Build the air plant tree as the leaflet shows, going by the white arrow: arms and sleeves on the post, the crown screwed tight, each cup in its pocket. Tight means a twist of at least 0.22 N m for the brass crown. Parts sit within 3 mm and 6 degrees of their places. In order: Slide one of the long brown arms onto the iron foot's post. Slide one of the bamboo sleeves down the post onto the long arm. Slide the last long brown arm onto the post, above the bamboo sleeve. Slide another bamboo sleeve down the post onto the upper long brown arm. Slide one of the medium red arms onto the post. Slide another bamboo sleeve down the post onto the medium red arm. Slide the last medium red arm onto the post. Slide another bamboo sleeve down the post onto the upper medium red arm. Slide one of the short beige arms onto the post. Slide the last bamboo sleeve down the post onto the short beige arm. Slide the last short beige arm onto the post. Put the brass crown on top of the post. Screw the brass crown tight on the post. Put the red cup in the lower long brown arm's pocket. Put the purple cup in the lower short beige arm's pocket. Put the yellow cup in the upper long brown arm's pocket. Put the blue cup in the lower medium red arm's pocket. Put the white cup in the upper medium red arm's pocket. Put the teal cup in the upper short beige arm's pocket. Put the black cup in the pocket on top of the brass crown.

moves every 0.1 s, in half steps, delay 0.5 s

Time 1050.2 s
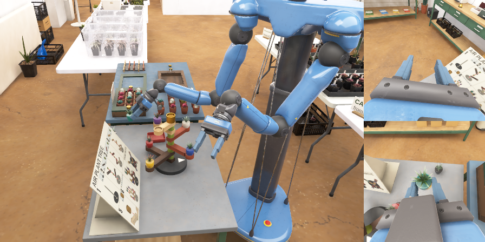C532 R435704585433567469458500591038e552683604 L521652442456550426414500551056e607668513

R550440407501474499500
R555444407501472499500
R564454407502470496500
R572466407502468496500
R578478416503466497500
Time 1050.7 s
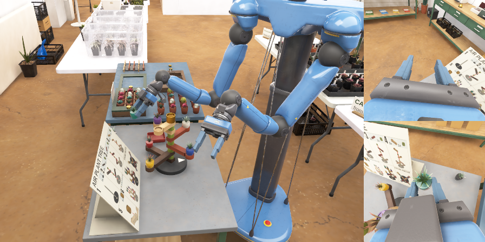C532 R446683558443569456439500580038e548681599 L521652442456550426414500551056e607668513

R576486426501466499500
R564490440501472499500
R551494452501478499500
R535496467500484497500
R520496481500490497500
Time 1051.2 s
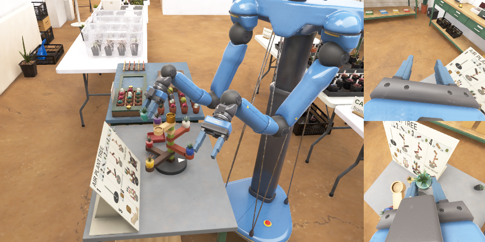C532 R464672534459572444420500560038e546680592 L521652442456550426414500551056e607668513

R509498492
hold
hold
R500506500499500501500
R500514500500500503500
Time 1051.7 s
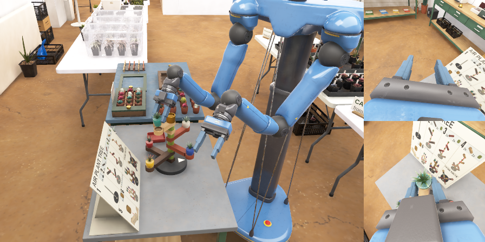C532 R477671522471573439410501544038e546680589 L521652442456550426414500551056e607668513

R501518501
R501516501
R500510500
R499506499
R499504496
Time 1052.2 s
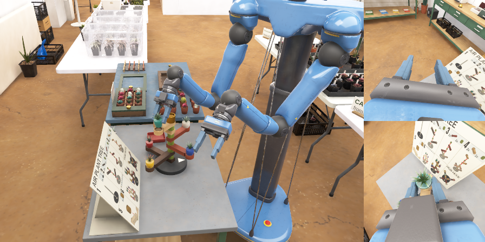C532 R477672522471573438410500543038e547680589 L521652442456550426414500551056e607668513

R499502496
R499502499494500503500
R501504501489500505500
R504506504486500508500
R503504506486500508500
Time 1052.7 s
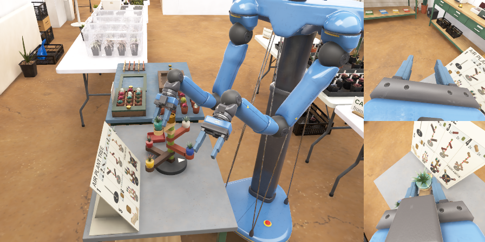C532 R477675522470573438410500543038e549681590 L521652442456550426414500551056e607668513

R501502504489500505500
R501502501494500503500
R501502501497500500500
hold
hold
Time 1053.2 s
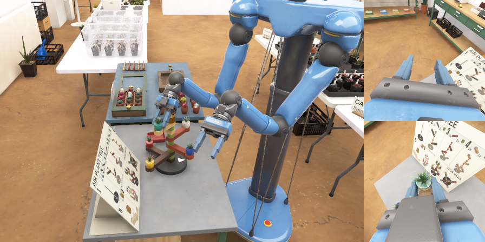C532 R477677522467566433410499543038e553682593 L521652442456550426414500551056e607668513

R501500501500500500518
hold
hold
hold
hold
hold
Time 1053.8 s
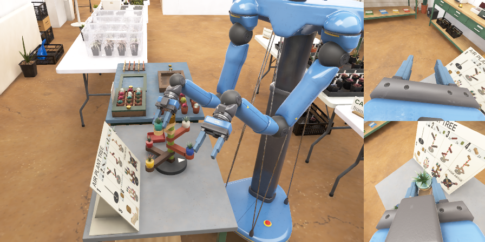C532 R477677522466563430410500543038e556683595 L521652442456550426414500551056e607668513

R505490509
R511480520
R514468536
R513458548500504500500
R488454558499516501500
R458456564496528504500
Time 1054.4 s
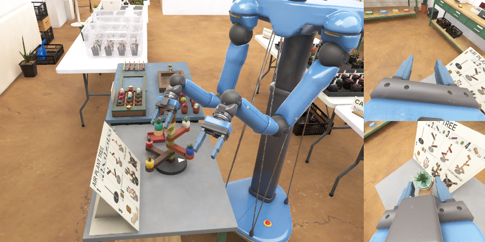C532 R477677522466563430410500543056e557683595 L521652442456550426414500551056e607668513

R429474564496536504500
R412498564496542501500
R412526567499542501500
R419546571501538499500
R426560573503534497500
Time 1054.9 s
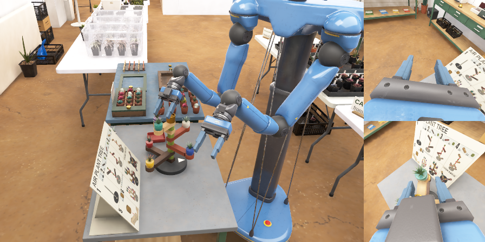C532 R477667535460561432414500551056e556683598 L521652442456550426414500551056e607668513

R431566573504532496500
R437574573504532496500
R441578572503532497500
R448582571501530499500
R451582571501528499500
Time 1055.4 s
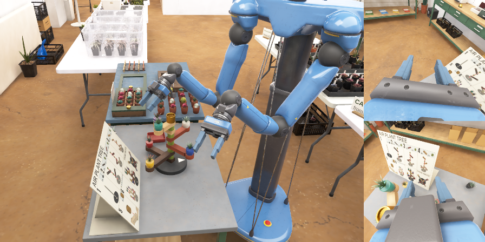C532 R454672553438560450437501578056e554683599 L521652442456550426414500551056e607668513

R455584569501528499500
R458586567501528501500
R460586565500526503500
R461586561501524501500
R463580554501522501500
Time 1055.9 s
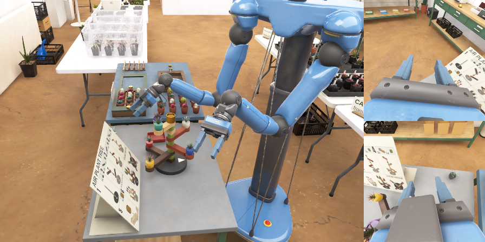C532 R439690571429563468460501592056e554683601 L521652442456550426414500551056e607668513

R463572543500518500500
R467554526500512500500
R473540509
R480526499
R487512498
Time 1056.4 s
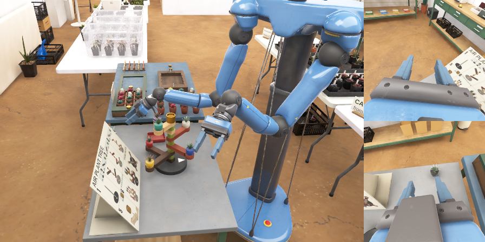C532 R427714589424563487483500599056e551682602 L521652442456550426414500551056e607668513

R496506498
hold
hold
hold
R494504500
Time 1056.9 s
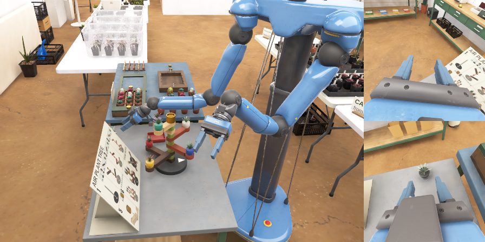C532 R418728595423563494492500600056e543680603 L521652442456550426414500551056e607668513

R489512500
R480522499
R473534498
R465538497
R463536499
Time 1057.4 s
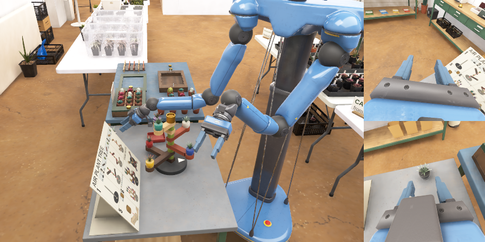C532 R418729595423563494492500600056e542680602 L521652442456550426414500551056e607668513

R469528499
R476520498
R484512498
R492506500
hold
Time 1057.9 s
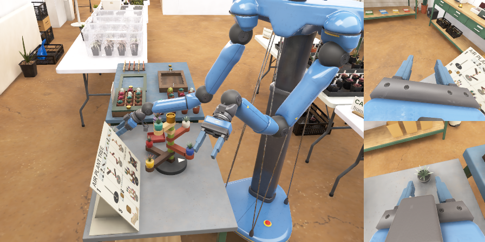C532 R409737594422563494492500600056e530675602 L521652442456550426414500551056e607668513

hold
R501500501500500500476
R500500500
hold
hold
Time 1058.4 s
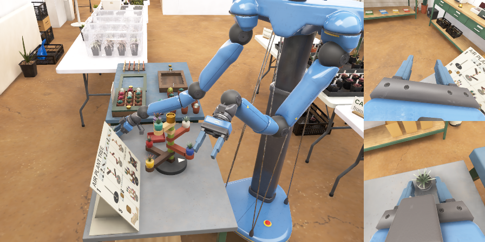C532 R405741594422563494492500600056e523670601 L521652442456550426414500551056e607668513

hold
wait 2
R501498501500500500492
hold
R500500500
hold
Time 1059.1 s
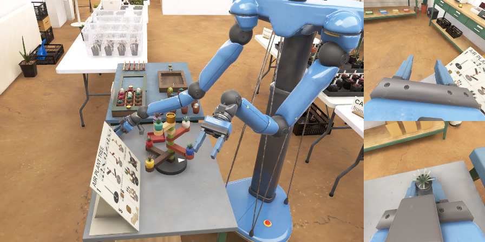C532 R405741594422563494492500600038e523670601 L521652442456550426414500551056e607668513

hold
R500490500
R501480499
R501460499
R503444497
R513432488500492500500
R525426474500482500500
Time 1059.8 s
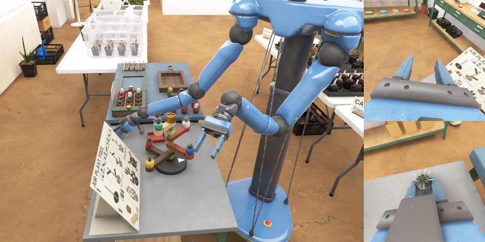C532 R405741594423563494492500600038e523670601 L521652442456550426414500551056e607668513

R535426461500474497500
R544426450500468497500
R554428444500464497500
R558430440500460497500
R563428438500460497500
